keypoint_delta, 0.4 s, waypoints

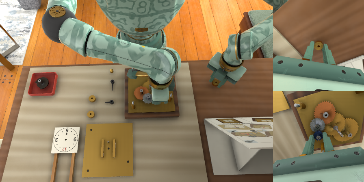R 56 630 282, 0 100 0, -2 0 100, 26. L 291 668 362, 0 100 -1, 74 -1 -67, 26. Base. Camera 706, -2 90 44, 100 3 0

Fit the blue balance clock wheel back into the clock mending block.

R495475494500500502500500502 L500500500481500517519500482 B500500500
